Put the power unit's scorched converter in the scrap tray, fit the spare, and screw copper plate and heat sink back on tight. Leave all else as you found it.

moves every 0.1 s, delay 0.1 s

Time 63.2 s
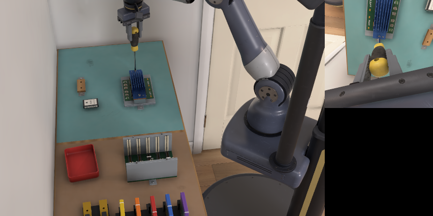C544 R472762617500600500423500436031e543684573

R501502501500440500500
R501502501501440500500
R501502501501439500500
R501502501500439500500
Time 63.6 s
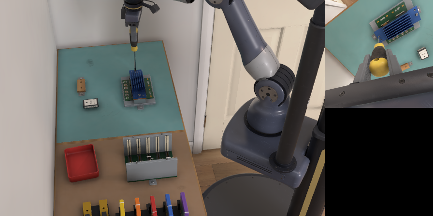C544 R472761617500600500501500400031e543684573

R500502501500439500500
R500502501500439500500
R500502501501439500500
R500502500501439500500
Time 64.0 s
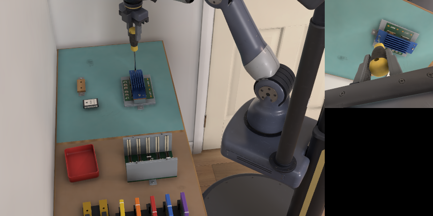C544 R472761618500600500578500438031e543685573

R500502500501440500500
R500502500501441500500
R500502500501440500500
R500502500501442500500
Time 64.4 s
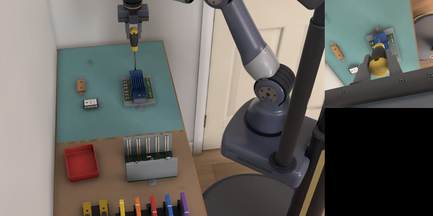C544 R471761618500600500598500521031e543685573

R500502500500463500500
hold
R501502500500497500500
hold
